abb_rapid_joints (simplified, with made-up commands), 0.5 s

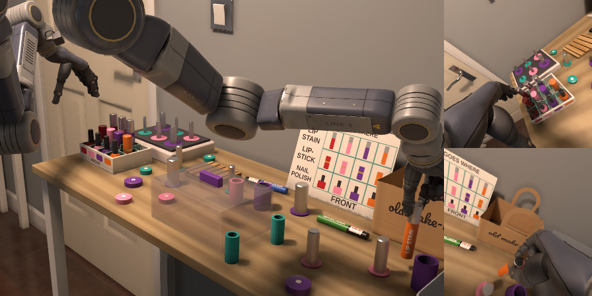R joints 13 56 67 67 -13 -84 -60, 530 -502 128, 3 16 -99, 99 -15 1, 8, tips 15 31 125, 15 65 126, 6 43 72, -10 40 64, -21 39 58. L joints 28 17 18 119 22 -107 -35, 382 378 192, 0 0 -100, -100 0 0, 96, tips 15 12 123, 21 -106 124, 4 -106 125, -13 -107 122, -28 -104 102. Torso joints 647. Base. Camera -339 -859 539, 68 66 -33, 70 -71 2
T_ROB_R: MoveAbsJ [12.8,56.4,67.2,66.5,-13.3,-83.9,-59.9], v10, fine, tool0;
T_ROB_R: g_MoveTo 8.4;
T_ROB_R: Set_thumb [15.3,30.7,124.7];
T_ROB_R: Set_index [15.0,64.9,125.8];
T_ROB_R: Set_middle [6.3,43.3,72.4];
T_ROB_R: Set_ring [-9.7,40.4,64.4];
T_ROB_R: Set_little [-20.9,39.1,57.9];
T_ROB_L: MoveAbsJ [28.3,16.7,18.2,119.1,22.0,-107.0,-35.2], v10, fine, tool0;
T_ROB_L: g_MoveTo 96.0;
T_ROB_L: Set_thumb [15.0,12.0,123.1];
T_ROB_L: Set_index [21.1,-105.7,124.2];
T_ROB_L: Set_middle [4.0,-106.2,125.3];
T_ROB_L: Set_ring [-12.5,-106.9,121.5];
T_ROB_L: Set_little [-28.1,-104.4,102.2];
Set_torso [647.1];
Set_base [0.0,0.0,0.0];

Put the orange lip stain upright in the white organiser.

T_ROB_R: MoveAbsJ [10.1,57.7,65.9,71.7,-14.4,-88.5,-57.8], v80, fine, tool0;
T_ROB_R: g_MoveTo 0.0;
T_ROB_R: Set_thumb [15.3,39.7,121.7];
T_ROB_R: Set_index [16.0,55.9,122.8];
T_ROB_R: Set_middle [6.3,43.3,69.4];
T_ROB_R: Set_ring [-9.7,40.4,61.4];
T_ROB_R: Set_little [-20.9,39.1,55.8];
T_ROB_L: MoveAbsJ [28.4,16.7,18.2,119.1,22.0,-107.0,-35.3], v10, fine, tool0;
